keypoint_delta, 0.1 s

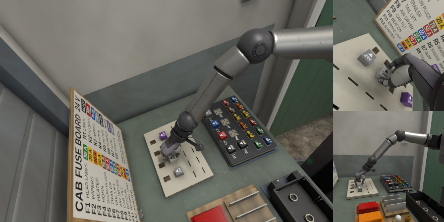R -111 693 322, 0 100 0, -93 0 -36, 15, tips 13 20 105, 13 58 106, 5 37 62, -9 34 55. Base. Camera 737, -15 77 63, 98 19 0

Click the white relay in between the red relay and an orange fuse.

R499501500487500494515500505t500505498i501495498m500500499r500499500 B500500500
